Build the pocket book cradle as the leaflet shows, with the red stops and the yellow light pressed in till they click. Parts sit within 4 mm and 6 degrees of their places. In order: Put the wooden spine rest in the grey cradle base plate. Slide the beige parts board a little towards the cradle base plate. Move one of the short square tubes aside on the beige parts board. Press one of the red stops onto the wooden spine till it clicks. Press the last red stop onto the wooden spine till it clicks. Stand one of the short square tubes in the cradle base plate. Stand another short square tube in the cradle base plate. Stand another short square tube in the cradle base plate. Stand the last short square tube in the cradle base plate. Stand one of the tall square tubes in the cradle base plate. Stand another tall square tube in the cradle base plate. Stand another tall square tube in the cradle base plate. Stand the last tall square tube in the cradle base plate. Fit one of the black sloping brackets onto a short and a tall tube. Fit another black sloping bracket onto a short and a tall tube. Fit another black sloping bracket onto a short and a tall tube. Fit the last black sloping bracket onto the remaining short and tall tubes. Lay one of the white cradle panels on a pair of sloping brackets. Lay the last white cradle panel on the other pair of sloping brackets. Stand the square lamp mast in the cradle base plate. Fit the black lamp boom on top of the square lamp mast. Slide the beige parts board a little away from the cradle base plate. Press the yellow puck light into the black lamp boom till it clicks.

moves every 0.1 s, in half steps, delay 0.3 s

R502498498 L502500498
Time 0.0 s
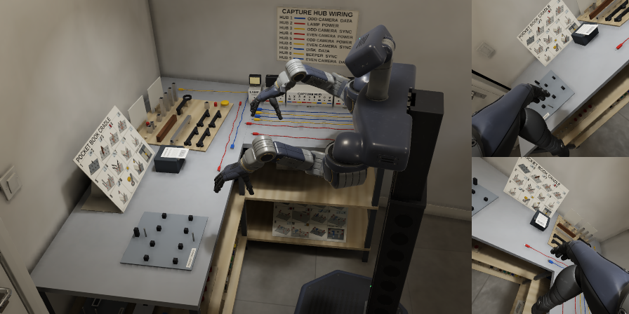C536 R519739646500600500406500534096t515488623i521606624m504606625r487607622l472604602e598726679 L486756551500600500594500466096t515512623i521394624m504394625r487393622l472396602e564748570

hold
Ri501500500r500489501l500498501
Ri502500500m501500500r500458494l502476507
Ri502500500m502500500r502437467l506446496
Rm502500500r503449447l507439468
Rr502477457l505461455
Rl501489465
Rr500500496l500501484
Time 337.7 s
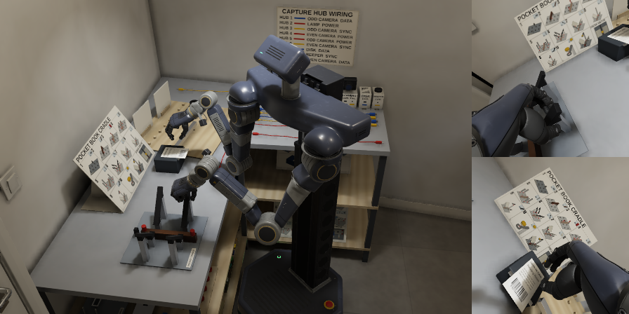C536 R420771661476596516404479481021t515528625i524565625m506565625r490540566l478539560e488792637 L438781570505598520598499483029t515476625i523431626m506432625r490458557l478459552e514779524

L502466500r500501503l501501503
L500446492500500502500t500503500i500497500m500496500r500500502
L493436475502500502500l500500501
L485438452504498499500m500497500r500499501l500500501
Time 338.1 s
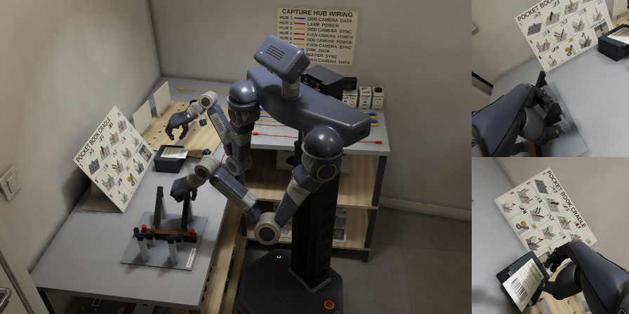C536 R420771661476596516404479481021t515528625i524565625m506565625r490540566l478539560e488792637 L438780570505598520598499483032t515477625i523430626m506430625r490461563l479461556e514779524

L475450425504496499500r500499501l500500501
L470462408506494499500
L473468401506494501500r500500501
L481474400506494501500
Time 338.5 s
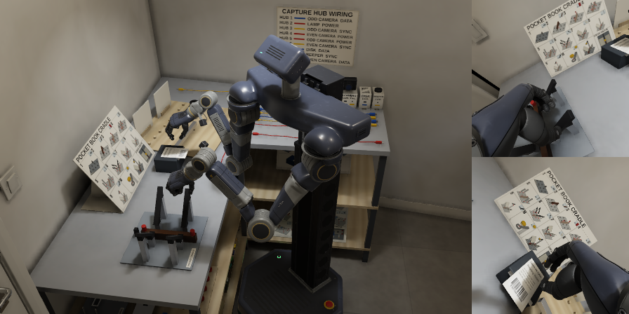C536 R420771661476596516404479481021t515528625i524565625m506565625r490540566l478539560e488792637 L436768564504598522599499483037t515479625i523427626m506427625r490461565l479462558e507773522

L488480396507494503500
L496488395507492505500
L504494393505490505500
L512500394505490507500
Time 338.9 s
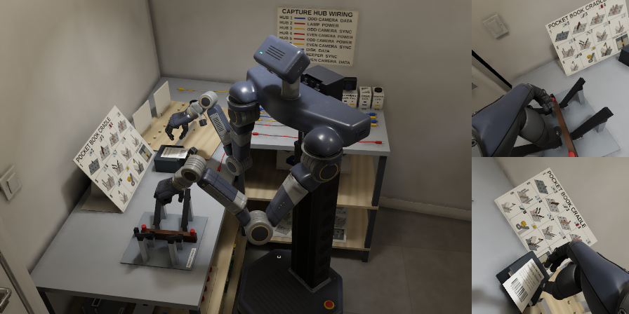C536 R420771661476596516404479481021t515528625i524565625m506565625r490540566l478539560e488792637 L430761544504596526599500487038t515479625i523427626m506426625r490460566l479461559e505768514

L516510395507490507500
L519524399507490507500
L522538404505490507500
L528552413503490507500
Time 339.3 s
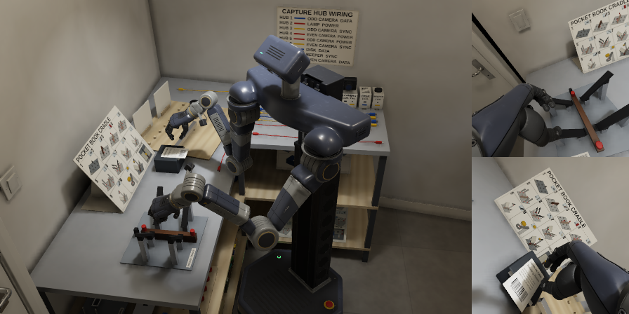C536 R420771661476596516404479481021t515528625i524565625m506565625r490540566l478539560e488792637 L429759524499595530600503493038t515479625i523427626m506426625r490460566l479461559e509768507

L532566424503488507500
L534576434502490508500
L533580441501490506500
L534582445501490506500
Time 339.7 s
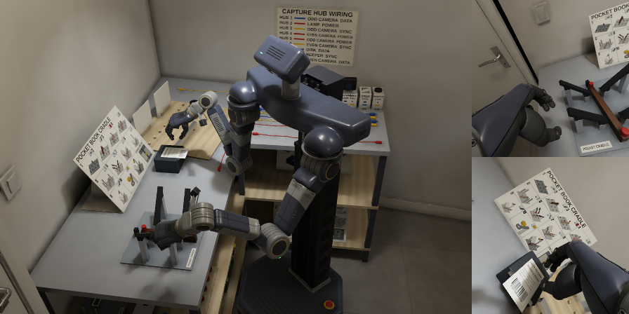C536 R420771661476596516404479481021t515528625i524565625m506565625r490540566l478539560e488792637 L433767500491593535600509502038t515479625i523427626m506426625r490460566l479461559e517773503

L534584446501490506500
L533578449501492506500
L528566456501492506500
L521548470501494504500
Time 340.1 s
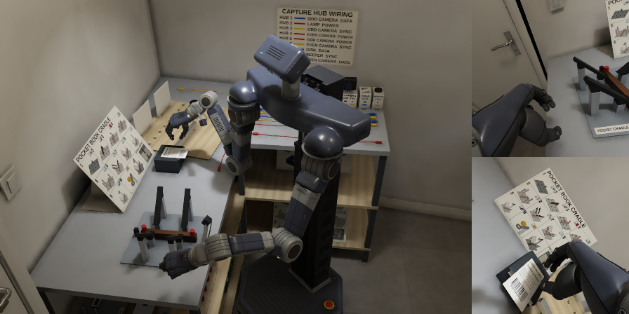C536 R420771661476596516404479481021t515528625i524565625m506565625r490540566l478539560e488792637 L438782488484592536599514509038t515479625i523427626m506426625r490460566l479461559e528781506

L511522486
hold
hold
hold
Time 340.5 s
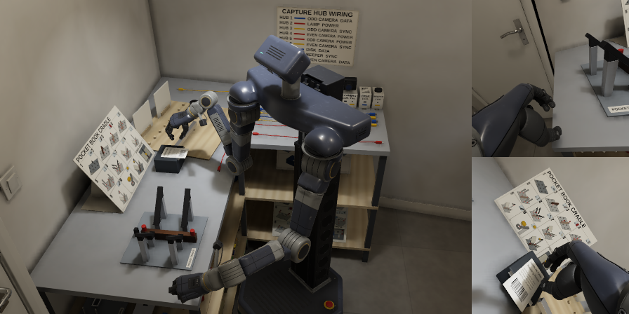C536 R420771661476596517404479481021t515528625i524565625m506565625r490540566l478539560e488792637 L445799477478591536597518515038t515479625i523427626m506426625r490460566l479461559e534785509

hold
L500498500
L498498500
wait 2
L502498502
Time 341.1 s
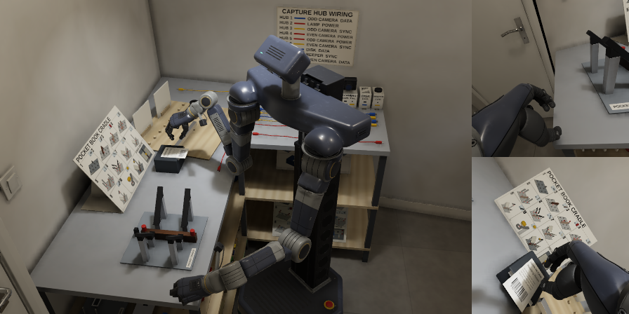C536 R420771661476596516404479481021t515528625i524565625m506565625r490540566l478539560e488792637 L445800476478591536597518516038t515479625i523427626m506426625r490460566l479461559e534785509

hold
R502496502 L502498502
R502490500e497492496 L502490500e505492495
R502480500e499480494 L502478500e505478495
R502468500e501468496 L502466500e502466500
R502458502e498460500 L502458502e500460500
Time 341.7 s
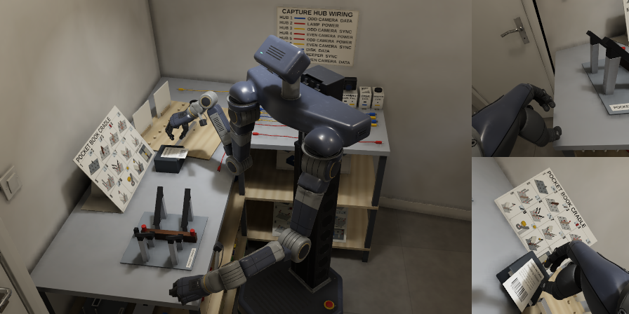C536 R420771661476596517404479481021t515528625i524565625m506565625r490540566l478539560e488792638 L444800476478591536597518516038t515479625i523427626m506426625r490460566l479461559e534785509

R502448502e493456507 L502450502e498456498
R502446500e492454510 L502446502e497456496
R502454500e497458505 L502452500e498458498
R502458502e500460500 L502458500e500460500
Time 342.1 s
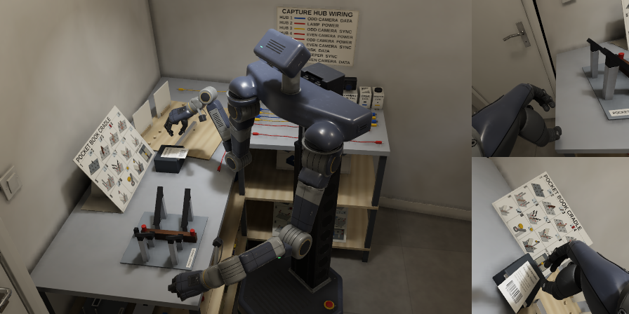C536 R420764661476596517404479481021t515528625i524565625m506565625r490540566l478539560e488785637 L444793476478591536597518516038t515479625i523427626m506426625r490460566l479461559e535778508

R502458502e500460500 L502460502e500458500
R502456500e500458500 L502458502e500458500
R502456502e500458500 L502458500e500458500
R502456502e500458500 L502456500e500458500
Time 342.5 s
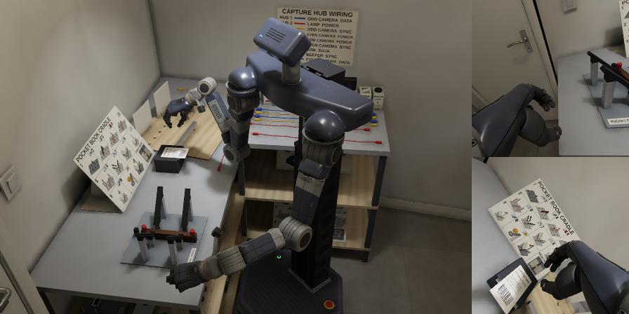C536 R420754661476596516404479481021t515528625i524565625m506565625r490540566l478539560e487776639 L444782476478591536597518516038t515479625i523427626m506426625r490460566l479461559e534769508

R502458500e502458498 L502456500e500458500
R502460500e501460496 L502458502e500458500
R502460502e503460495 L502460502e500460500
R502456502e500458500 L502458500e500458500
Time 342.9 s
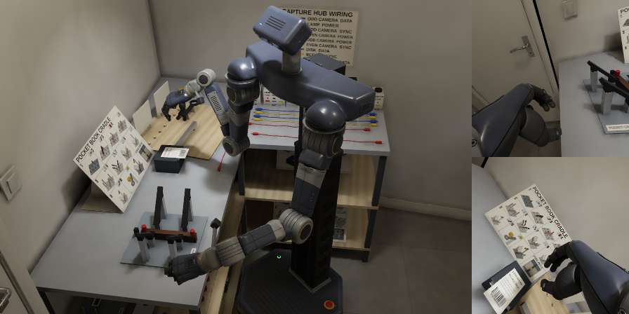C536 R420745661476596517404479481021t515528625i524565625m506565625r490540566l478539560e487766639 L444773476478591536597518516038t515479625i523427626m506426625r490460566l479461559e534760508

R504456501e500458500 L502456500e500458500
R504458499e502460498 L502458502e500458500
R502462500e503460495 L502462502e500460500
R502468500e508462490 L502468500e500460502
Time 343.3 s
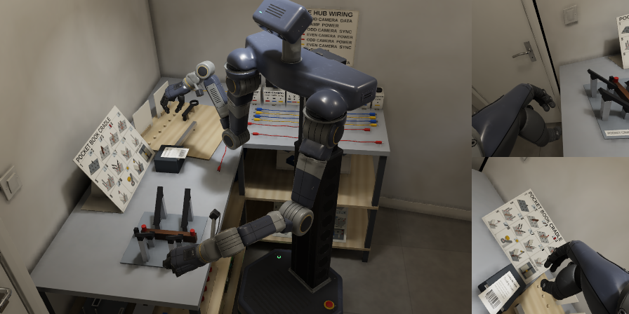C536 R420737661476596517404479481021t515528625i524565625m506565625r490540566l478539560e487757639 L444765476478591536597518516038t515479625i523427626m506426625r490460566l479461559e535751508

R502478502e508472488 L502478500e500470502
R502490502e505486493 Le500486502
R502496500 L502496502
hold
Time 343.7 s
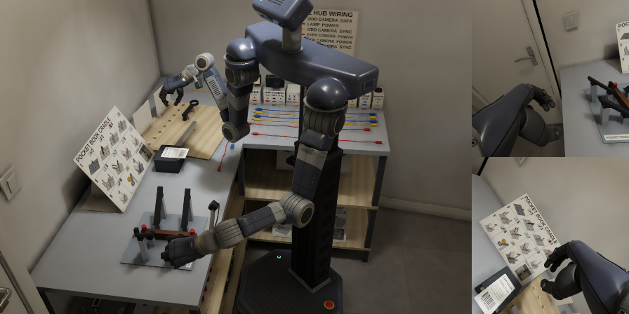C536 R420727661476596517404479481021t515528625i524565625m506565625r490540566l478539560e488748638 L444756476478591536597518516038t515479625i523427626m506426625r490460566l479461559e535742508

hold
hold
R482512524504508497500t500499500i500501500m500502500
R459528549507514495500
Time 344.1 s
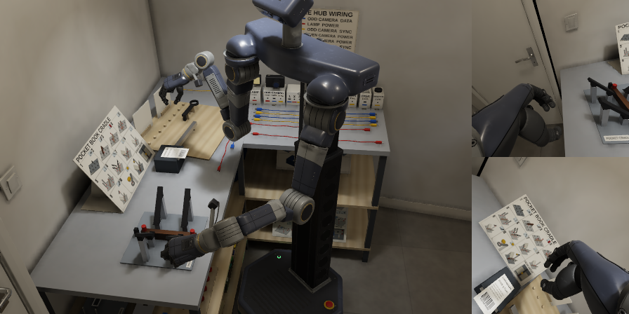C536 R420726661476596517404479481021t515528625i524565625m506565625r490540566l478539560e488747637 L444755476478591536597518516038t515479625i523427626m506426625r490460566l479461559e535740509

R443536562509516494500i500501500
R438540569509516494500
R436542571511518494500
R436542571511518494500
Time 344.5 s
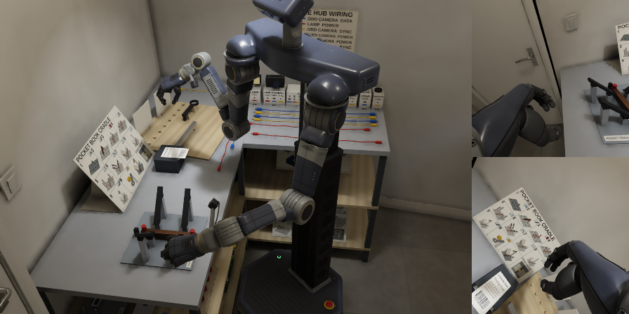C536 R416729666479596520403482486023t515528625i524566625m506566625r490540566l478539560e487746638 L445755476478591536597518516038t515479625i523427626m506426625r490460566l479461559e535740509

R436542569511518494500
R436542569511518494500
R436542571511520494500e469482530
R436542571511520494500
